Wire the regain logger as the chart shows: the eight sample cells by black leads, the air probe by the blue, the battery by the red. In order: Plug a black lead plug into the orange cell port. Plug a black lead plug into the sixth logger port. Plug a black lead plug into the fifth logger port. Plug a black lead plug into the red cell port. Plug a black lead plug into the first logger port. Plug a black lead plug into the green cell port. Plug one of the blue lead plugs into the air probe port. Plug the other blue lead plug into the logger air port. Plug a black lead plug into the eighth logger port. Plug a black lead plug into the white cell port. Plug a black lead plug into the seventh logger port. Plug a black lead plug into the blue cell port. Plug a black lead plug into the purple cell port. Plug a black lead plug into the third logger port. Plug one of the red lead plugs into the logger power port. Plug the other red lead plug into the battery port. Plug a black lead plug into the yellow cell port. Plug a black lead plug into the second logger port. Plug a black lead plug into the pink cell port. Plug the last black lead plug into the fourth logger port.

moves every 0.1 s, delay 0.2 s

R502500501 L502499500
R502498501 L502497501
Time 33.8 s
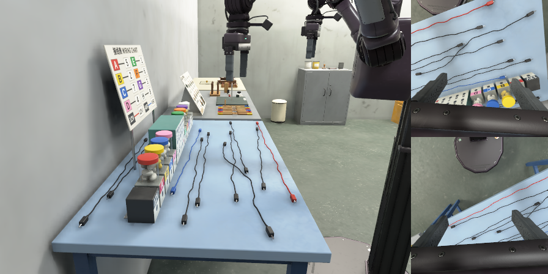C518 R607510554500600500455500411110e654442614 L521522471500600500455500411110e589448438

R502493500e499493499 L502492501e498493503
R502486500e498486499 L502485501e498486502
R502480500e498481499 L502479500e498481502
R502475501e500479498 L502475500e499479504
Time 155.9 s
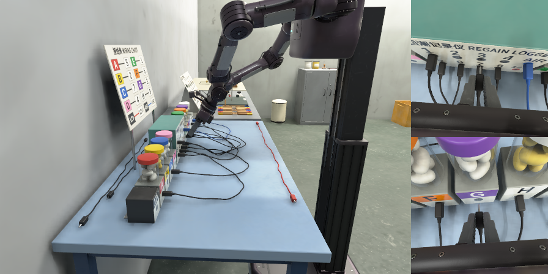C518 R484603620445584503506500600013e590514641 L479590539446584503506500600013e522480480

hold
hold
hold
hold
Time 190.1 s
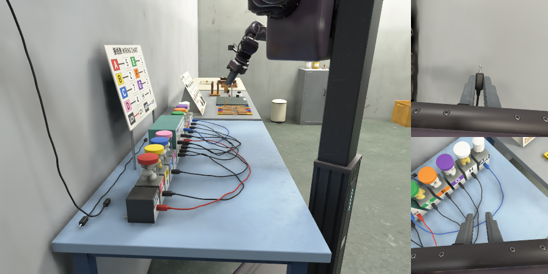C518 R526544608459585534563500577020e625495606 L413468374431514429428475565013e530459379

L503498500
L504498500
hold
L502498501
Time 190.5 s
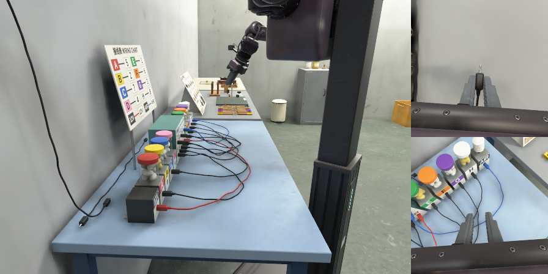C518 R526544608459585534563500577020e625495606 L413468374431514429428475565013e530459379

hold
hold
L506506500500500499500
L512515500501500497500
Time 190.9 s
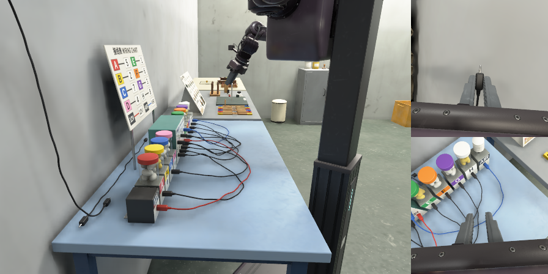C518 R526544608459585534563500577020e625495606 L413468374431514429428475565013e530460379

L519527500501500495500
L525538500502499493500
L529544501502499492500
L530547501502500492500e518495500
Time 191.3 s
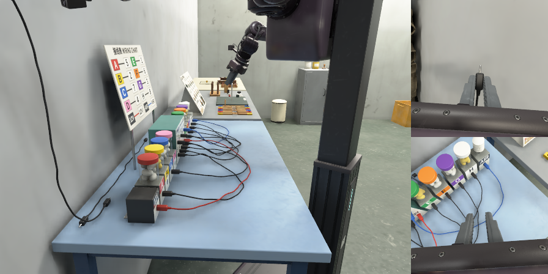C518 R526544608459585534563500577020e625495606 L419478374432519429427478565013e535459378

L529548500503500492500e517491502
L529548500503500491500
L530548501502500491500
L530548502503500491500
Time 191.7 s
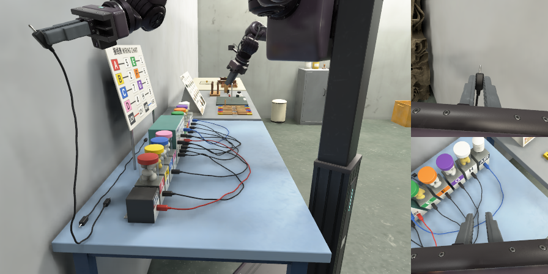C518 R526544608459585534563500577020e625495606 L432499374435530430424485563013e542454379

L530547502504501491500
L531547503504502491500
L532546505505502491500e485477506
L532545508506503491500e483482506
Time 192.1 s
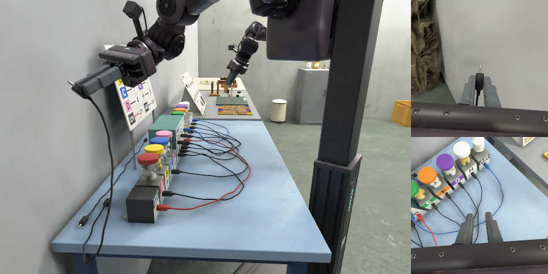C518 R526544608459585534563500577020e625495606 L444521375440541432423493564013e539442381

L533544511507504491500
L534543513509504490500
L535542515510505489500
L536541518510506488500e481497503
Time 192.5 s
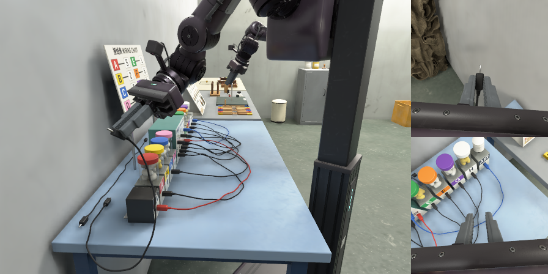C518 R526544608459585534563500577020e625495606 L459541379444556439426498567013e530435384

L537540520511507488500e482502502
L537539521512507488500e481506502
L536538522511508488500e480510501
L534536525510508488500e479515500
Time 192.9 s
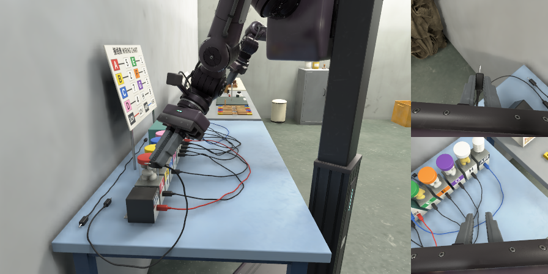C518 R526544608459585534563500577020e625495606 L474560387451574455432499573013e521435386

L528532529508509489500e472518503
L521528534506511491500e467520506
L513524540505513493500e471523506
L506519544503514495500e472524507
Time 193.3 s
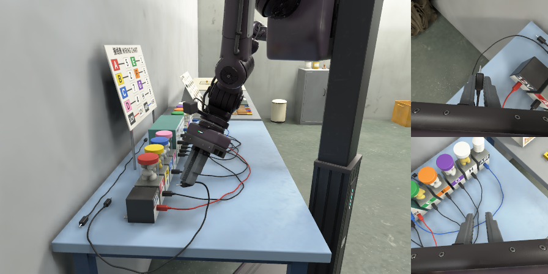C518 R526544608459585534563500577020e625495606 L487575399460587472443500582013e508443387

L500514548502516496500
L495512553501517498500
L493510555501517499500
L493510554501517499500
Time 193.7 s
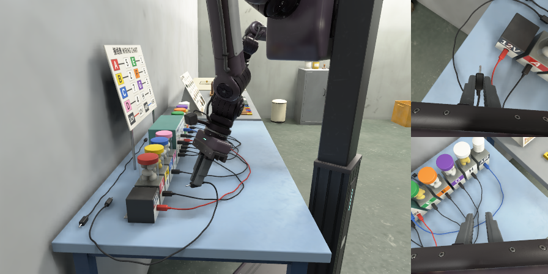C518 R526544608459585534563500577020e625495606 L489583420462591485463500593013e498455390

L492510553500517499500
L492511552500517499500
L493513545500514499500
L494517535500511500500
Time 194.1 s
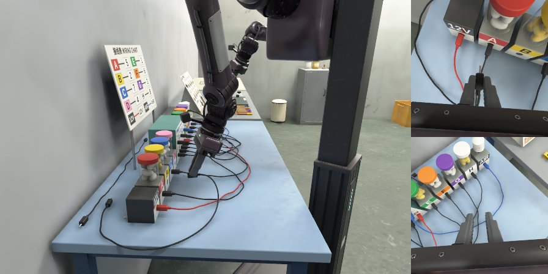C518 R526544608459585534563500577020e625495606 L485589444461592496489500599013e489467396

L494522522501507500500
L494526511501504500500
L495523504
L497516501
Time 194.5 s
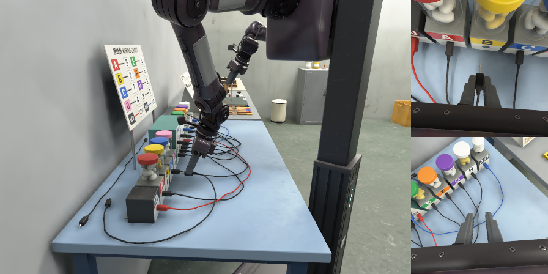C518 R526544609459585534563500577020e625495606 L482598458461592502504500600013e484478403

L499508500500500500500
hold
hold
hold
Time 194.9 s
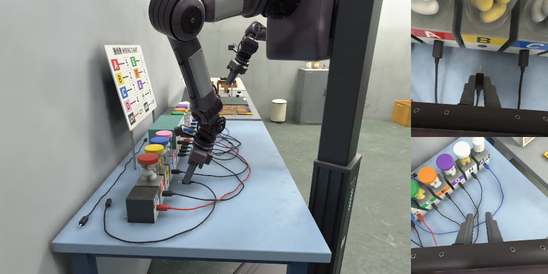C518 R526544608459585534563500577020e625495606 L480604459461592502505500600013e483482406

L501499499
hold
L500500499
hold
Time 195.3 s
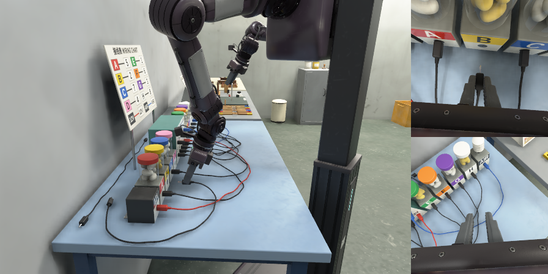C518 R526544608459585534563500577020e625495606 L480604459461592502505500600013e483481406

L500499499
hold
hold
hold
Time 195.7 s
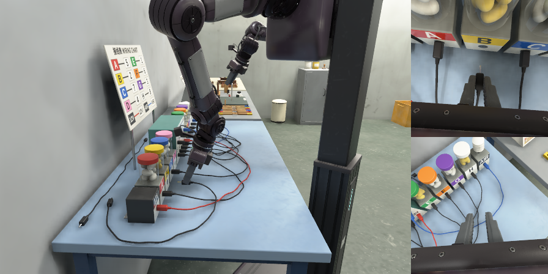C518 R526544608459585534563500577020e625495606 L480604458461592502505500600013e483481405

L499500500
L496500500
L495499500
L495499500
L496499500
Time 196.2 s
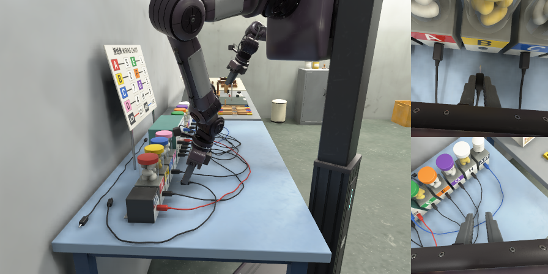C518 R526544608459585534563500577020e625495606 L478604458461592502505500600013e483481405

L496500500500501500500
L495500500
L495499501
L495499501
